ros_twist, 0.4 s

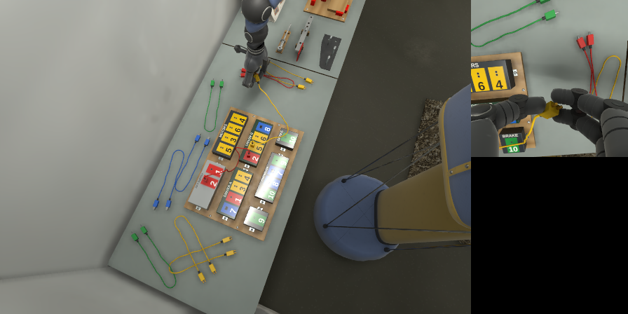R 740 -352 1018, 0 0 -100, -40 -92 0, 6, tips 0 -16 157, 15 11 158, -15 14 160. Base. Camera 674 315 2005, 9 -31 -95, -99 -14 -5

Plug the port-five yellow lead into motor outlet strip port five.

twist: {linear: {x: -0.008, y: -0.036, z: -0.217}, angular: {x: 0.01, y: -0.01, z: -0.03}}
gripper: {position: 0.000}
thumb: {thumb_x: 0.000, thumb_y: 0.000, thumb_z: 0.000}
index: {index_x: 0.000, index_y: 0.000, index_z: 0.000}
middle: {middle_x: 0.000, middle_y: 0.000, middle_z: 0.000}
cmd_vel: {linear: {x: 0.000, y: 0.000}, angular: {z: 0.000}}
